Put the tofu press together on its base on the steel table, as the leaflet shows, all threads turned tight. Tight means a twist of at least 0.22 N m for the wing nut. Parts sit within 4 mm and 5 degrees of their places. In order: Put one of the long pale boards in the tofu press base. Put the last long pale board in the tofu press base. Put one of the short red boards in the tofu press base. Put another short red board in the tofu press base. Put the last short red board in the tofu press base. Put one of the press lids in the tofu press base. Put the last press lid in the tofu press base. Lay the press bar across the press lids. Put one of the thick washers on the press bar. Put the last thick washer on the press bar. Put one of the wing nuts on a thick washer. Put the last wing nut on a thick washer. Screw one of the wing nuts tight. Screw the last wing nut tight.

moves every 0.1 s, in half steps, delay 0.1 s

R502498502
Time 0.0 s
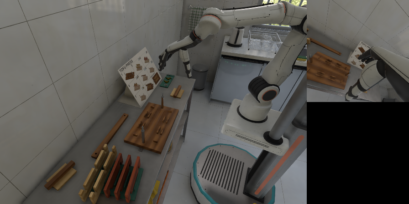C539 R529614455500600500414500551136t521485675i530648677m506649678r482650673l460647646e663550448

hold
Ri501500500m501500500r500485502l500497502
Ri503500500m502500500r501441491l502469509
Ri503500500m503500500r502416458l509424494
Rr503430424l510414454
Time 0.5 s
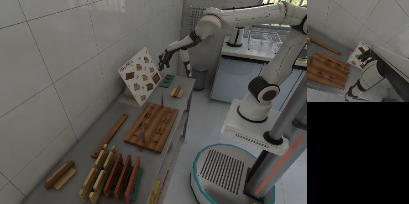C539 R529614455500600500414500551136t521485675i532648677m507649678r483607670l462626654e663550448

Rr501468434l506445436
Rr501494466l501486452
Ri501500500r501500492l500501478
Ri501498501r501501497l501502491
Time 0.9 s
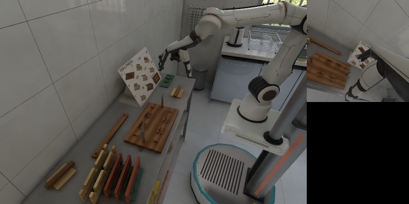C539 R529614455500600500414500551136t521484675i533648677m509649678r485556596l469554591e663550448

R500494502t500506501i500491501m500494500
R500486502t500511502i500486501m500488500
R502482502t500512501i500488500m500488500
R502484502t500513500i500490499m500488500
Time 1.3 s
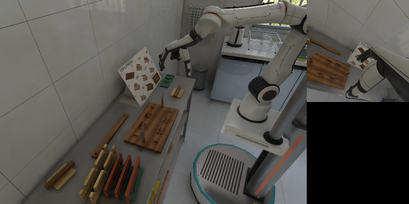C539 R528612455500600500414500551124t521493677i533636678m509640678r486557593l470556585e663550448

R502488500t500510500i500489500m500488500
Rt500511500i500488500m500488500
Rt500512500i500487500m500488500
Rt500510500i500488500m500488500
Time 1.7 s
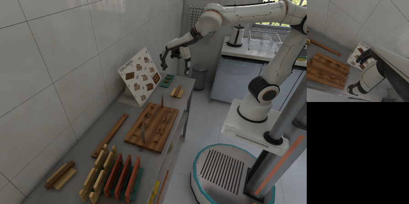C539 R529610455500600500414500551096t522507677i533622678m509625678r486557593l470556585e663550448

Rt500510500i500488500m500488500
Rt500510500i500488500m500488500
Rt500510500i500488500m500488500
R503498504t500510500i500488500m500488500
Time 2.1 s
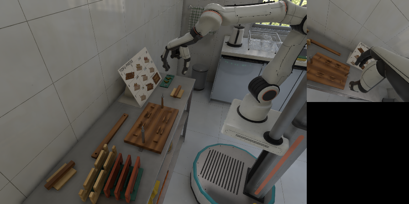C539 R529610455500600500414500551067t521520677i533606678m509610678r486557593l470556585e663550448

Rt500510500i500488500m500488500
Rt500510500i500488500m500488500
Rt500511500i500495500m500489500
Rt500511500i500496500m500495500
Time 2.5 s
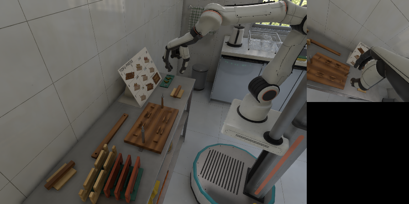C539 R529610455500600500414500551039t522532677i534591678m509594678r486557593l470556585e663550448

Rt500501500
Rt501509497i499493498m500495498r500500498l500500498
Rt500504500i500499500m500498500r500500501l501500500
Rt500507499i500498499m500498499r500499500l501500500 B502503500
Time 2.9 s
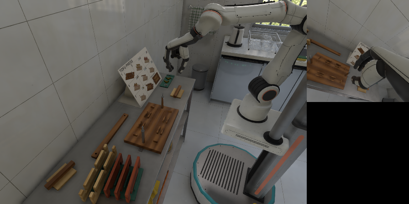C539 R529610455500600500414500551024t522542676i533586677m509588677r486557592l469556584e663550448

Rt501513497i499495499m500495498r500500497l501500497 B507513500
Rt499501500i500502500m500501500r500500501l500500501 B514527500
Rt500503500i500499500m500499500r500501500l500500499 B521539500
Rt499493502i501505501m500504502r500500503l500500502 B524544500
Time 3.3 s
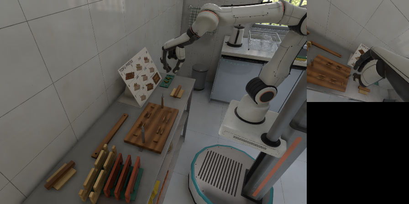C539 R522610451499600500414499551015t522549675i533585677m509586677r486557592l470556584e658550445

Rr500500501 B523541500
B519534500
B512522500
hold
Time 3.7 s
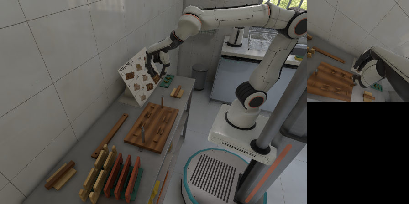C539 R504610441500600500414500551023t521544676i534588678m509589678r486557594l470556585e641550435

hold
hold
hold
hold
